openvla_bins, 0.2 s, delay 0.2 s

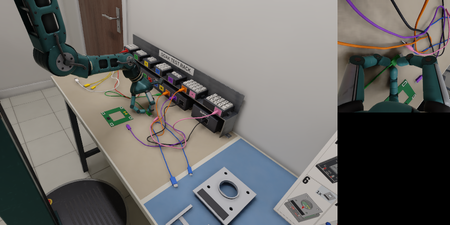R -92 1 898, 23 95 21, -39 29 -87, 16, tips 0 -17 136, 14 8 136, -14 8 136. Base. Camera 554, 9 -79 -60

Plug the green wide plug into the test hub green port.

128 128 128 128 128 128 13 128 131 128 125 126 128 132 126 128 128 128 128
